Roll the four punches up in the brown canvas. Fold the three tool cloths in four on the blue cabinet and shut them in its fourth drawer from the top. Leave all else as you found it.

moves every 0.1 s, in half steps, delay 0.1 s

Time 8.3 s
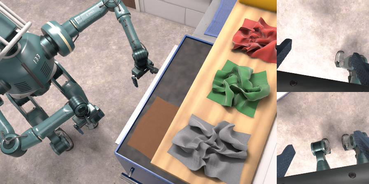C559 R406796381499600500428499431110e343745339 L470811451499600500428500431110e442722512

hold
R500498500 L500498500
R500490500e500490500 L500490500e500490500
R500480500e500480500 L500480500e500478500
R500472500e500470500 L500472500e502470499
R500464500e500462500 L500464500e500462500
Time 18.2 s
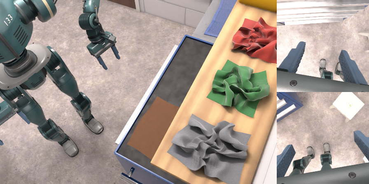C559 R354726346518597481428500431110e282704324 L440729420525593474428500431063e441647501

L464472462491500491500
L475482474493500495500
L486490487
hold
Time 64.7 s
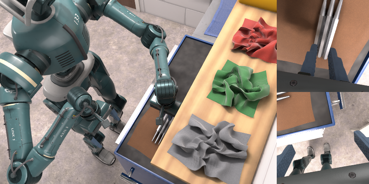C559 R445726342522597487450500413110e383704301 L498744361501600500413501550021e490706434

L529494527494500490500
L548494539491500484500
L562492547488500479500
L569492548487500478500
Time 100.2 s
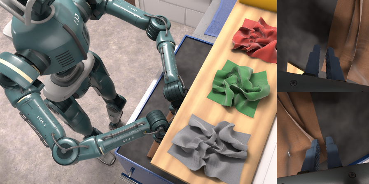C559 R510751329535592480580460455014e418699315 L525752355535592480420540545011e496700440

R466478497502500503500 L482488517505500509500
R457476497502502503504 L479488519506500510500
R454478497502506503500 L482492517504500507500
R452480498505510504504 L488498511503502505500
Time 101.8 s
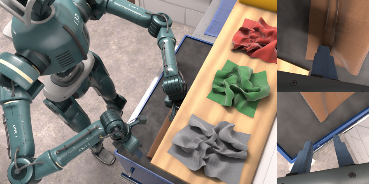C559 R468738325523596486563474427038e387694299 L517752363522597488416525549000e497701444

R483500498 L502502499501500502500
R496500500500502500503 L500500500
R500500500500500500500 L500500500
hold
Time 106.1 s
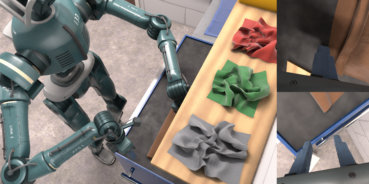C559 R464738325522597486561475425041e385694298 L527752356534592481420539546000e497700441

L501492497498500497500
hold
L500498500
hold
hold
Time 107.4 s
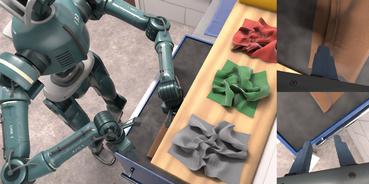C559 R464738325522597486561475425041e385694298 L513749355522597487416526548000e495699437

L465508495507500512500
L476506498505500509500
L487504498
hold
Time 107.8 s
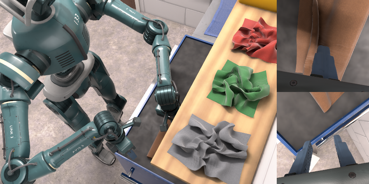C559 R464738325522597486561475425041e385694298 L507750354516598491415518549000e493700434

L500502500
hold
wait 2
L500502500
L500504500
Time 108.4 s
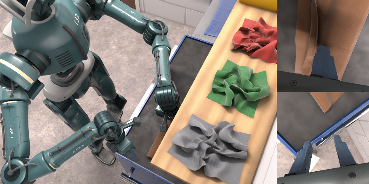C559 R464738325522597486561475425041e385694298 L507751354516598491415518549000e493700434

L500506500
L500506500
L500506500
L500506500
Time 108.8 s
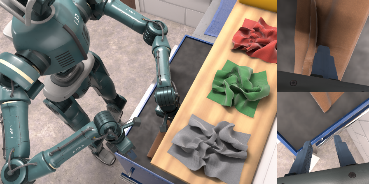C559 R464738325522597486561475425041e385694298 L507752354516598491415518549000e492700434

L500506500501498502500
L500506500
L500506500498500501500
L500506500
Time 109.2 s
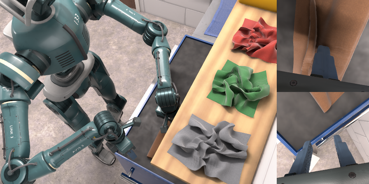C559 R464738325522597486561475425041e385694298 L507753354515599492414517549000e492701434

L500500500500500500500
hold
hold
hold
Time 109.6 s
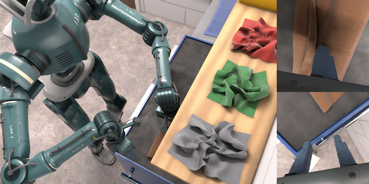C559 R464738325522597486561475425041e385694298 L507753354515599491414517549000e492701434

hold
hold
hold
hold
L501502502
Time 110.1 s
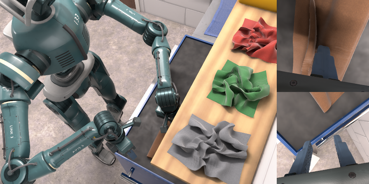C559 R464738325522597486561475425041e385694298 L507753354515598491414517549000e492701434

L501504502
L500504500
L498504501
L497504502501500502500
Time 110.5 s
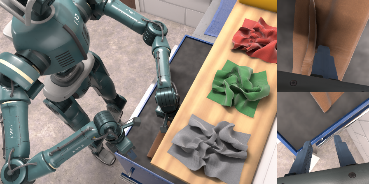C559 R464738325522596486561475425041e385694298 L506753354515598491414517549000e492701434

L494504506
L492504507502500503500
L491504508
L490504506502500503500
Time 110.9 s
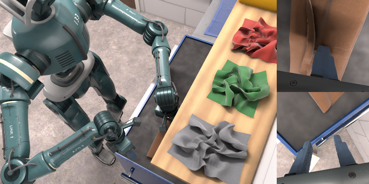C559 R464738325522597486561475425041e385694298 L505753355513599492414516549000e493702435

L490504506504500502500
L488506507504500502500
L488506507502500503500
L491506508502500503500
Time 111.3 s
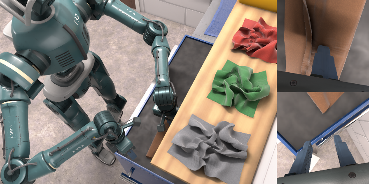C559 R464738325522596486561475425041e385694298 L502753356511599493414513549000e493702435

L491506508502500503500
L491504508502500503500
L490504506502500503500
L490504506502500503500
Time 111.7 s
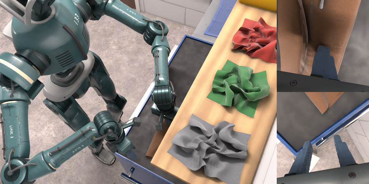C559 R464738325522597486561475425041e385694298 L500753358509599494414511550000e493703436

L488504507502500503500
L488504507504500502500
L492504507504500502500
L494504506502500503500
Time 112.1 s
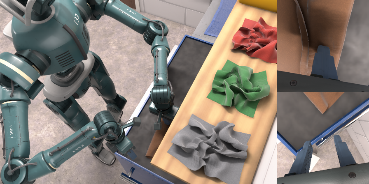C559 R464738325522596486561475425041e385694298 L498753359507600496414508550000e493703436

hold
hold
hold
hold
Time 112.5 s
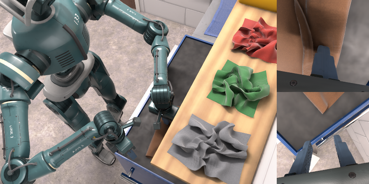C559 R464738325522596486561475425041e385694298 L498753359506600496414507550000e493703436

R512502500497496499500 L500498500
R523504500496490498500 L500492500501500497500
R536506502495486499500 L503486501498500497500
R546508503494482497497 L503482501498500497510
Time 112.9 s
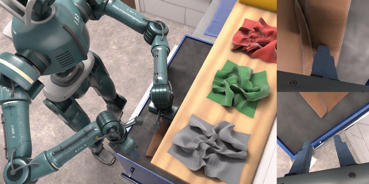C559 R469738325524596485566473430041e389695299 L498752359507600496414508550000e493703437

R550510506494484497500 L505486504498500497509
R549510504494488497500 L506490506497500495514
R550510506494490497500 L508492507497500495500
R548510507494490497500 L509492508498500497509
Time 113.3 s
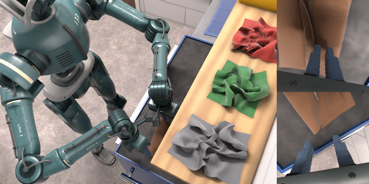C559 R480741327528595483572468439038e397696302 L499749361511599494414512550014e495702439

R548512507494490497500 L511494512498500497500
R548512507494490497497 L514494513497500495506
R548512507495490496497 L515494514497500495500
R546512508495490496500 L519496517497500495506
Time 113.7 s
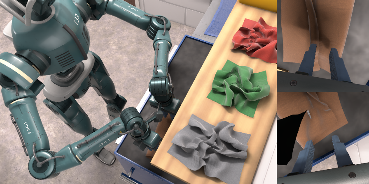C559 R492744328532593481576463447035e405698306 L502747364515599492415517549030e497702443

R547514510494490497500 L522498517497500495500
R545514511494490497500 L523498519498500497500
R537510508496492498500 L519498517498500497500
R526508506496494498500 L511500512
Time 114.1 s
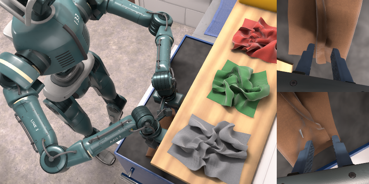C559 R500746330535592480579460453035e412699310 L507747367518598490415520549031e499702448

L506500506
R503502501 L504500502500500500503
R500500500
hold
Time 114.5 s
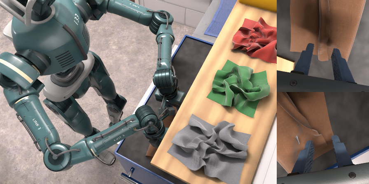C559 R502747331536591480579459455035e413699311 L508747368518598490415521549034e499702449

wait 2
R499506503504500507497
R501514506507500512493
R502520511510500517500
R500524512513502522500
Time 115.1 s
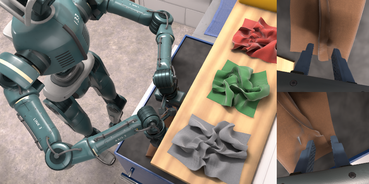C559 R502749332530594483581466453028e416699313 L507747368518598490415521549034e499702449

R500522512515500526500
R501520509514500524500
R501514506511500519500
R502510503508500514500
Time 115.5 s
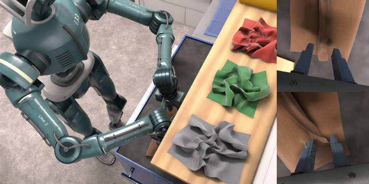C559 R502753334512599493586486450028e423699319 L508747368518598490415521549034e499702448

R501504502504500507497
R500500500501500502508
R500500500
hold
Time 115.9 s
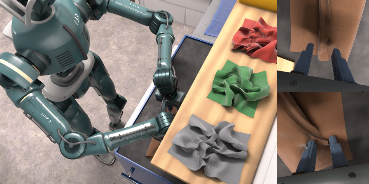C559 R503754334507600496586491450026e424699320 L507747368518598490415521549034e499702448

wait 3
R500502500
R500504500
R500504500
R500506500
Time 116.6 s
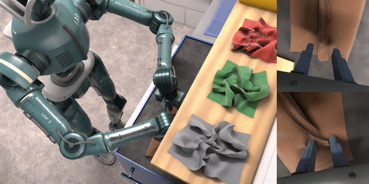C559 R503755334507600496586491450026e424700320 L508747368518598490415521549034e499702449

R500506500
R500506500
R500500500
hold
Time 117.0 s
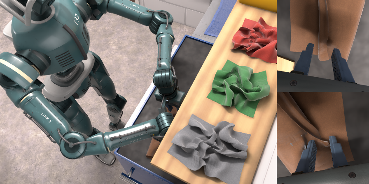C559 R502755334507600496586492450026e424700320 L507747368518598490415521549034e499702449

hold
hold
hold
hold
